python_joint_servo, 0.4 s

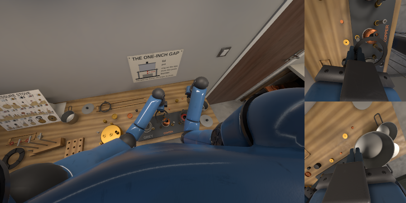R joints 25 5 121 0 -112 0, 446 -384 196, 22 -10 -97, -42 -91 0, 5. L joints -46 20 89 9 -104 -58, 403 -160 136, -4 -17 -99, -96 28 -1, 12. Torso joints 830. Base. Camera 95 -15 859, 48 -11 -87, -22 -98 0
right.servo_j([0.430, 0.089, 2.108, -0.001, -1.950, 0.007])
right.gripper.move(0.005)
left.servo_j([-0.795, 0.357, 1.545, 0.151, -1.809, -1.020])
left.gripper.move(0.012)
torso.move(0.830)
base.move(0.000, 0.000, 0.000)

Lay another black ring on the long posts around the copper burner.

right.servo_j([0.428, 0.089, 2.109, -0.003, -1.951, 0.007])
right.gripper.move(0.000)
left.servo_j([-0.893, 0.406, 1.421, 0.162, -1.757, -1.174])
left.gripper.move(0.000)
